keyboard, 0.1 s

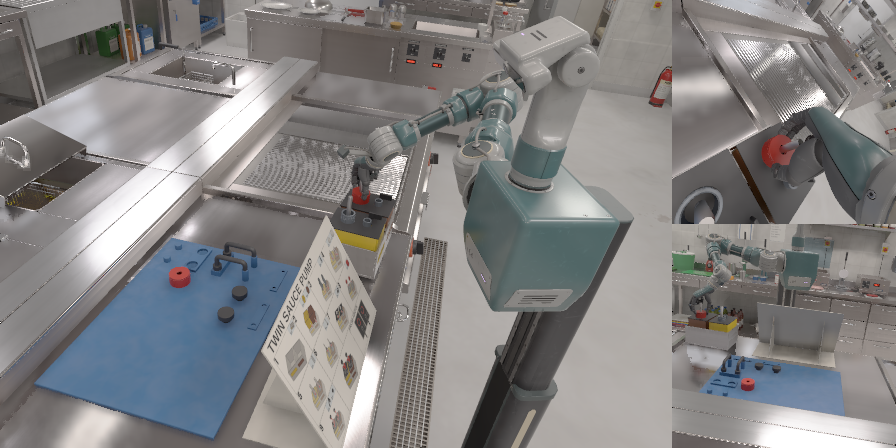R 128 718 1225, 0 100 0, -21 1 98, 43, tips 12 19 124, 24 76 125, 6 78 125, -10 40 63, -21 40 57. Base. Camera 892, 5 57 82, 100 -8 0

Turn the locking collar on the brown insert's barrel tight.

> a1 f1 x15 thumb 1 1 -1 index 0 -1 -1 middle 0 -1 -1
